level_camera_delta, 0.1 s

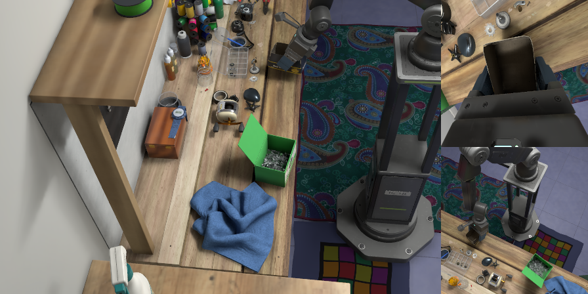R 107 1187 1265, -51 86 9, 38 13 92, 71. Camera 1254, -7 79 61, 100 9 0

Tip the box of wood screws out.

R500524505507497495495
